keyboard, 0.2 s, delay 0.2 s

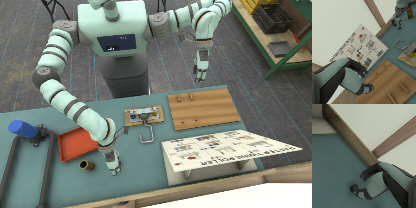R -152 684 73, 0 100 0, 16 0 -99, 29, tips 13 18 104, 20 60 105, 5 61 105. L 183 507 407, 0 100 0, -16 0 99, 26, tips 12 -20 105, 20 -59 105, 5 -58 105. Base. Camera 1545, 2 88 47, 100 -2 0

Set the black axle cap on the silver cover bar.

L> a1 w1 x1
